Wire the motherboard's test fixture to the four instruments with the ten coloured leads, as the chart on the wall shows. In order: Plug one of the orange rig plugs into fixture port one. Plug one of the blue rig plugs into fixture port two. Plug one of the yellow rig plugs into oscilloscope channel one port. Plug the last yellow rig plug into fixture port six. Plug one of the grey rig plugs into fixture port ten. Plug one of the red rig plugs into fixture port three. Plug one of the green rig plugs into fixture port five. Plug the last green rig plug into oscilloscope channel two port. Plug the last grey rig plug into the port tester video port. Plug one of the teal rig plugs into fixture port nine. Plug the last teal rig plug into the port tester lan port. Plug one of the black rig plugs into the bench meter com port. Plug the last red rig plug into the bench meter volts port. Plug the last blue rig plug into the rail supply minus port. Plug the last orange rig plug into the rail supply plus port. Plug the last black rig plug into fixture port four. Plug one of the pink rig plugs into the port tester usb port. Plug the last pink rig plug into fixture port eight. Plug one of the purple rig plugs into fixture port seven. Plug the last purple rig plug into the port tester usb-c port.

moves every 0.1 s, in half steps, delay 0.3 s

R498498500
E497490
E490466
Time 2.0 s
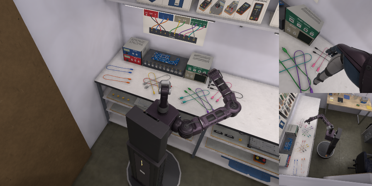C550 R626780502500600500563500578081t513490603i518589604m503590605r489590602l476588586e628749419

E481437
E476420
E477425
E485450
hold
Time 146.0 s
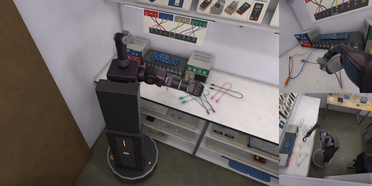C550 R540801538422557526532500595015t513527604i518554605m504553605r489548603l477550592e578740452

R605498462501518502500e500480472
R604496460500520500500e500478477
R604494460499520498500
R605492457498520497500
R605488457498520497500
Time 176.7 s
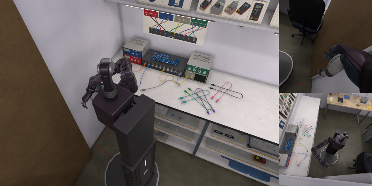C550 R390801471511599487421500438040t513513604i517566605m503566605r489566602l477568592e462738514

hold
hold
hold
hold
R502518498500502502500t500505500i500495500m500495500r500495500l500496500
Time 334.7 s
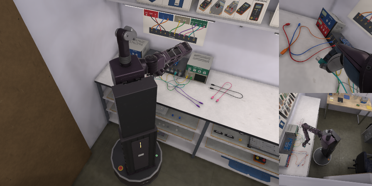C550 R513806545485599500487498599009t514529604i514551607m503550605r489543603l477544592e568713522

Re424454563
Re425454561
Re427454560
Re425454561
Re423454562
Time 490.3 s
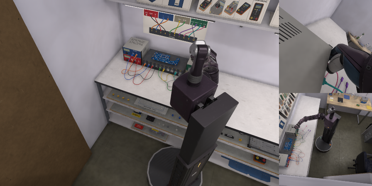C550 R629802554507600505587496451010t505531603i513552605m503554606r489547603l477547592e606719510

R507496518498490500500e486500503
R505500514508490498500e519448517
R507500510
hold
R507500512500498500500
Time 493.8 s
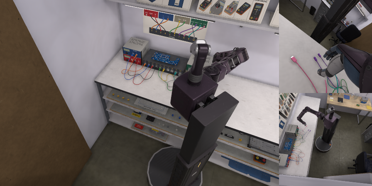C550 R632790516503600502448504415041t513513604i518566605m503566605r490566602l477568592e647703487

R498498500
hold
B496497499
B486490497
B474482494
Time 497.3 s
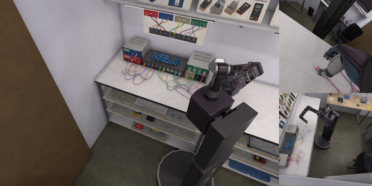C550 R658810501504600497442500419041t513513604i518566605m503566605r490566602l477568592e673722474

R484498503498506502500r500497500l500497500
R471498509498512502500t500509499i500495500m500498500
R457516512496518504500t500503500i500497500m500497500
R451540514497522506500t501512498i500494499m500497499
R459558512497518506500t500499501i500500501m500500501e459532538
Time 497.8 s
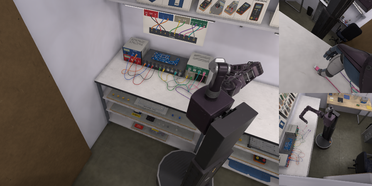C550 R657810502503600496440499420040t513513604i518566605m503566605r490565602l477566592e672722475

R473564508498512504500i500501501m500500501e462542529
R488554501t499495501
R494538499
R498520498
Ri500500499
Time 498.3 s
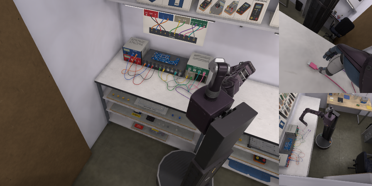C550 R648821504499600493430494429033t513518604i518563606m503564606r490563602l477565592e665728483

hold
hold
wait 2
R503508494t500505500i500496500m500494499r500496500l500495500
R507518489
R509528489m500494499r500496500l500495500
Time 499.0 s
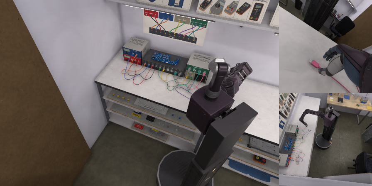C550 R648825504499600494429495429034t512516604i518563605m503563606r490563602l477565592e662731484

R507532491500498500500t500504500i500496500m500495500r500496500l500495500
R505530494t500504500m500496500r500496500l500495500
R501524494i500496500m500496500r500496500l500495500
R500516496t500504500i500496500m500495500r500496500l500494500
Rt500504500i500496500r500496500l500494500
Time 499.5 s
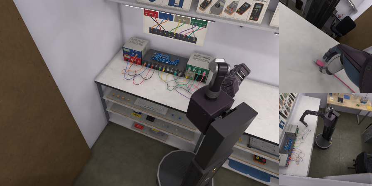C550 R650831503498600494430494429022t513522604i518558605m503555605r490558602l477558592e660735485

Ri500496500m500495500r500496500l500494500
Rt500499500i500496500m500501500r500496500l500494500
R498506498i500496501r500496500l500494500
Rt500506499i500499500m500497499r500495500l500499500
Rt501515495i500494497m500494498
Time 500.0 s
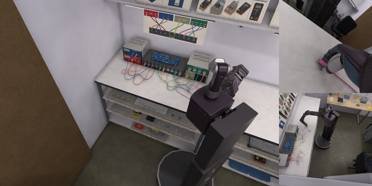C550 R650833502499600494430495429014t513525605i518552605m503551606r490551602l477549592e659737486

Rt502524491i499489495m500492497
R498504498t503526490i499488495
Rm501492497
hold
Rt502523490
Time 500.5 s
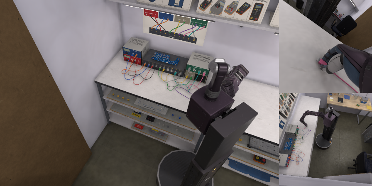C550 R650833503499600494430495429011t513527604i518551605m503550605r490546602l477547592e659737486

hold
R495494494500500500500
R495478494500502498500
R496454496504504496500
R492434495505504494500
R488416497509506489500
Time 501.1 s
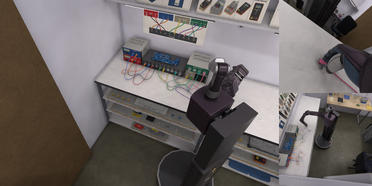C550 R650833503499600494430495429010t513528604i517551605m504551606r490546602l477547592e659737486

R480404502511512485500
R473398510514516481500t502522491i500487495m500490495
R463398517516518479500
R460408522514516481500
R460422522511514485500
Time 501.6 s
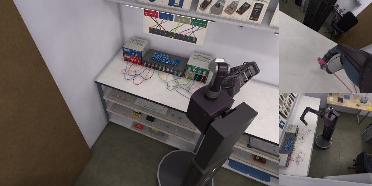C550 R648816503507600500427505432010t513528604i517552605m504551606r490546602l477547592e671724477

R468444519507510489500
R475460514505506492500
R483476510503504494500
R490488503
hold
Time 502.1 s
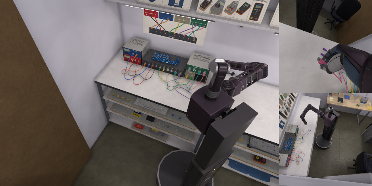C550 R640796508522597509421523443010t513528604i518551605m503551606r490546602l477547592e677719468

hold
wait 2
R498500500
B504503500
B511507500
B519512500
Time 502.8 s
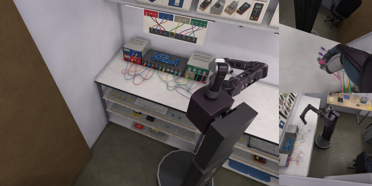C550 R638792509524596510421526445010t513528604i518551605m503551606r490546602l477547592e677719469

Rt501521492 B527517500
B534522500
B541526500
B546529500
B551532500
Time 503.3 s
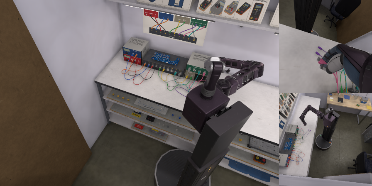C550 R631792513524596511421526445010t513528604i518551605m503551606r490546602l477547592e669719473

B554534500
B557536499
B559538499
B561539500
B559537500
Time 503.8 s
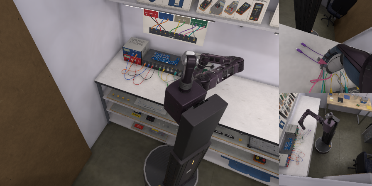C550 R604792526524596510421526445011t513528604i518551605m503550605r490546602l477547592e642719486

B558536500
B555535500
B552533500
B547530500
B540526500
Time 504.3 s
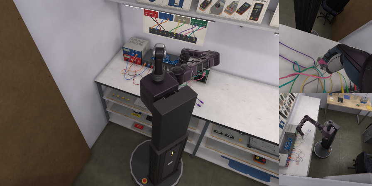C550 R570793542525596510421526445011t513528604i518551605m503550605r490546602l477547592e609719502

B534522500
B528518500
B521513500
B513508500
hold
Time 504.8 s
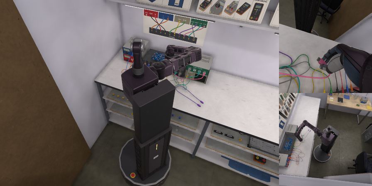C550 R545793554525596510421526445011t513528604i518551605m503550605r490546602l477547592e583719514

hold
hold
hold
hold
hold
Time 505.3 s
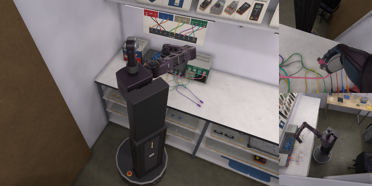C550 R538793558524596510421526445011t513528604i518551605m503550605r490546602l477547592e577719517

hold
hold
hold
hold
hold
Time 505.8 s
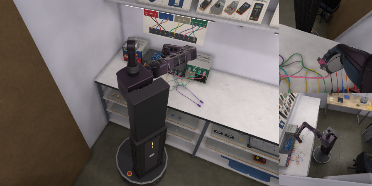C550 R538793557524596510421526445011t513528604i518551605m503550605r490546602l477547592e577719517

hold
hold
hold
hold
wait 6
Rt500521492m501490495
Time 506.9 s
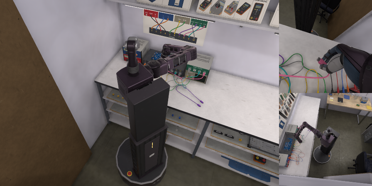C550 R539793557524596510421526445011t513528604i518551605m503550605r490546602l477547592e577719517

hold
hold
hold
hold
hold
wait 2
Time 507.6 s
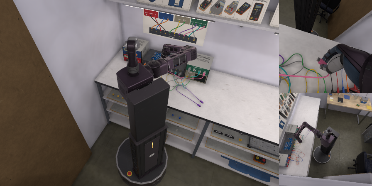C550 R539793557524596510421526445011t513527604i518551605m504550605r490546602l477547592e577719517

hold
hold
hold
hold
hold
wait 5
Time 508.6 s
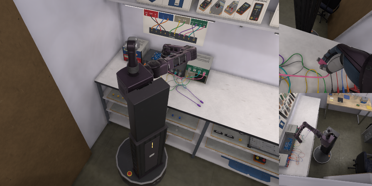C550 R539793557524596510421526445011t512527604i518551605m504550605r490546602l477547592e577719517

Rt501522491
hold
hold
hold
hold
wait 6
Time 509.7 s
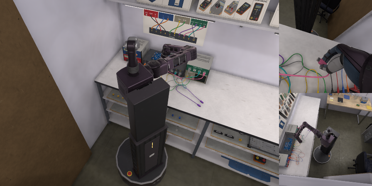C550 R539793557524596510421526445011t512527604i518551605m504550605r490546602l477547592e577719517

hold
Rt502522492
hold
hold
hold
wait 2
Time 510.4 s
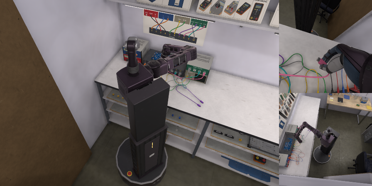C550 R539793557524596510421526445011t513527604i518551605m504550605r490546602l477547592e577719517

hold
hold
hold
hold
hold
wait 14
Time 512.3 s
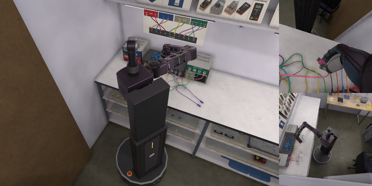C550 R539793557524596510421526445011t513527605i518551605m504550605r490546602l477547592e577719517

hold
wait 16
Rt502523491
hold
hold
hold
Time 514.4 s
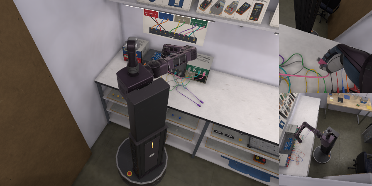C550 R539793557524596510421526445011t513527605i518551605m504550605r490546602l477547592e577719517

hold
hold
hold
hold
hold
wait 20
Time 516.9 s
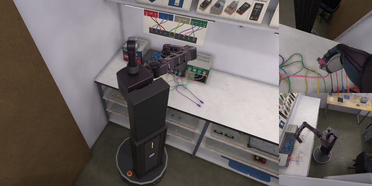C550 R539793557524596510421526445011t513527605i518551605m504550605r490546602l477547592e577719517

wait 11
R500500498502486496500
R502502496503472492500
R505506493507454487500
R509508491509442485500
R511508489511428485500
R513510489513420487500
R515512491511414491500
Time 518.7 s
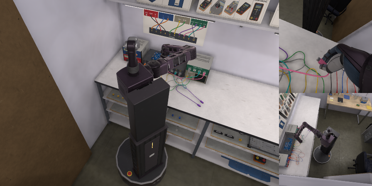C550 R539793557527595517432531434011t513527605i518551605m504550605r490546602l477547592e576719518

R518514494508412495500
R518516496500410496500
R518520500494412497500t501523491i499489496
R516524505486414497500
R517528509482414496500
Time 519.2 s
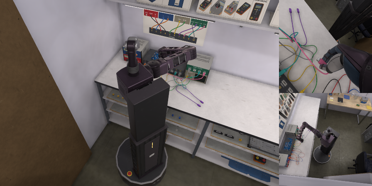C550 R543796556515590541491542410011t513527605i518551605m504550605r490546602l477547592e577719517

R519536514475414492500
R520548522471418487500
R521564534468430481500e448528565
R522576542468444477500e428534575
R522570544476462476500
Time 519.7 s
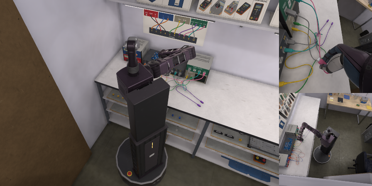C550 R547802557491594533551533420011t513528605i517551605m504550605r490546602l477547592e575720520

R517562539482478478500
R512546527490490483500
R508532517495494488500
R503516508
R500504502
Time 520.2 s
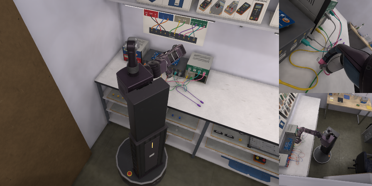C550 R553819565498600503587503451011t513528605i517551605m504550605r490546602l477547592e559728536

hold
hold
hold
hold
R500498498
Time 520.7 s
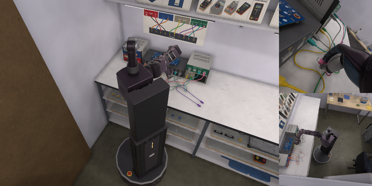C550 R554824568503600500588497453011t513527605i517551605m504550605r490546602l477547592e554732539

R502498498
Rt500522491i500488496
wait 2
R505500514
R513500531
R518500545
